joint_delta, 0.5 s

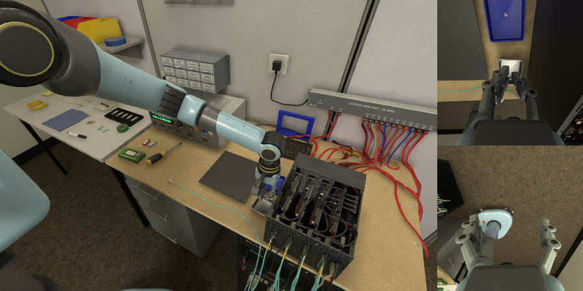R joints 29 0 86 0 -115 0, 516 -241 954, 0 0 -100, 0 -100 0, 104. L joints -10 50 79 52 -72 76, 304 574 798, 1 0 -100, 100 -8 1, 6. Torso joints 560. Camera 423 132 1419, -42 63 -65, 86 51 -6

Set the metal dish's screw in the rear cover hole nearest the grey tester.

L441673536672517531502
